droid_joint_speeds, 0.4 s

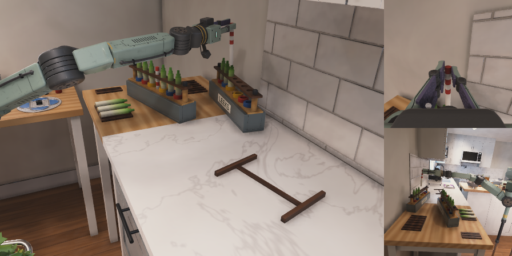R joints 43 118 -105 59 -135 -7 -103, 1071 -50 330, 93 36 8, 36 -93 -1, 14. Torso joints 612. Base. Camera 447 -1090 512, 38 82 -44, 91 -42 1

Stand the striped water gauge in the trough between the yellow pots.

[-0.25, -0.04, -0.56, -0.48, -0.09, -0.58, 0.36, 0.93, 0.000, 0.000, 0.000, 0.000]
